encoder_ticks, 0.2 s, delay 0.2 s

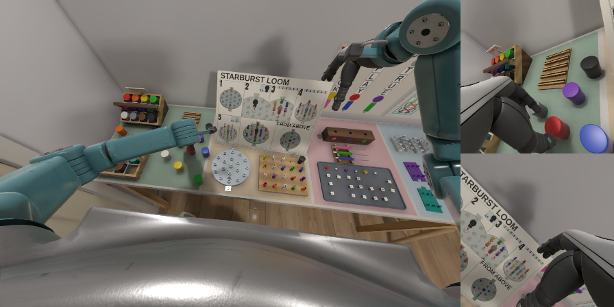R joints 60 37 -31 119 43 -110 44, 495 -222 331, 0 0 -100, 100 0 0, 96, tips 15 -12 123, 21 106 124, 4 106 125. L joints 45 37 -69 111 15 -104 105, 442 221 70, 0 0 -100, -71 -71 0, 26, tips 15 -18 124, 15 -75 126, 7 -43 74. Torso joints 365. Base. Camera 116 7 604, 49 6 -87, 11 -99 0
2730,2465,1694,3399,2542,797,2546,96,15,-12,123,21,106,124,4,106,125,2556,2472,1269,3311,2215,866,3246,26,15,-18,124,15,-75,126,7,-43,74,365,0,0,2048

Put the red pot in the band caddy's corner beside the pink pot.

2729,2466,1694,3398,2542,798,2546,96,15,-12,123,21,106,124,4,106,125,2552,2463,1264,3297,2207,876,3248,26,15,-18,124,15,-75,126,7,-43,74,365,0,0,2048
